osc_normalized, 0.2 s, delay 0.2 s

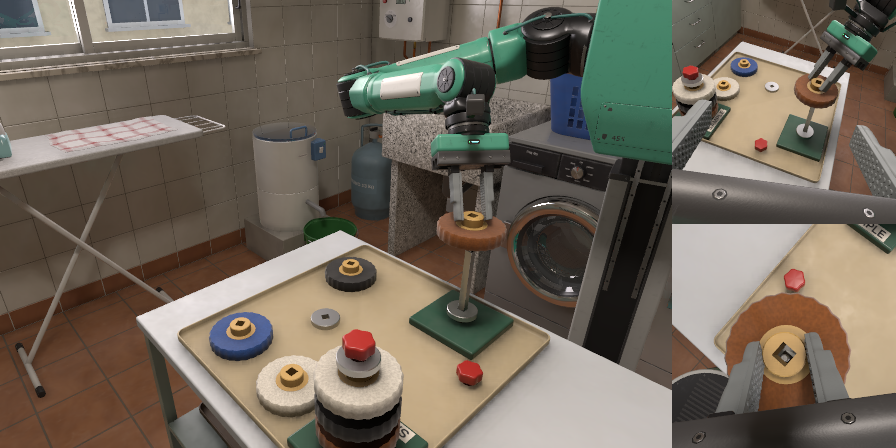R 518 -217 222, 42 32 -85, 61 -80 0, 33. L 591 78 392, 5 -93 -36, -100 -4 -4, 110. Base. Camera 1185 -3 533, -73 -52 -44, -58 82 -1

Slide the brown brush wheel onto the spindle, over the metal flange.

[0.001, 0.002, -0.016, 0.000, 0.000, 0.000, 1.00, 0.000, 0.000, 0.000, 0.000, 0.000, 0.000, -1.00, 0.000, 0.000, 0.000]
